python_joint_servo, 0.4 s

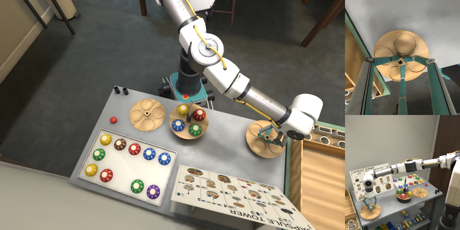R joints 73 -7 -87 34 -105 78 31, 619 138 42, 0 0 -100, -98 -19 0, 17, tips 0 -17 199, 7 5 197, -16 10 199. Torso joints 419. Base. Camera 764 -328 879, -40 10 -91, 27 96 -1
arm.servo_j([1.268, -0.127, -1.511, 0.595, -1.829, 1.369, 0.550])
arm.gripper.move(0.017)
arm.move_thumb(0.000, -0.017, 0.199)
arm.move_index(0.007, 0.005, 0.197)
arm.move_middle(-0.016, 0.010, 0.199)
torso.move(0.419)
base.move(0.000, 0.000, 0.000)

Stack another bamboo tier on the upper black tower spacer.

arm.servo_j([1.320, -0.009, -1.505, 0.824, -1.810, 1.438, 0.673])
arm.gripper.move(0.002)
arm.move_thumb(0.000, -0.004, 0.195)
arm.move_index(0.000, 0.001, 0.194)
arm.move_middle(-0.002, -0.004, 0.193)
